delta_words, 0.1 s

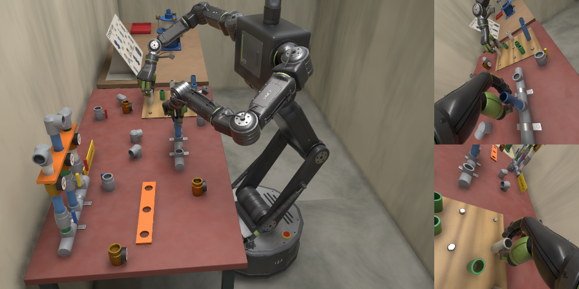R -314 850 1675, 0 100 -1, -33 -1 -94, 29, tips 15 26 124, 24 70 126, 6 70 125, -10 40 66, -21 39 60. L -142 795 1311, 1 100 5, 42 5 -90, 18, tips 15 -32 124, 23 -65 125, 6 -65 125, -10 -43 55, -22 -42 50. Base. Camera 1702, 1 57 82, 100 -2 0

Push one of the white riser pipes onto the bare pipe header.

R left 1 down 4 open 4t499496500i500501500m500501500r500500501l500500499 L left 1 down 4 close 15t501483494i499508498m500510496r500500500l501500501
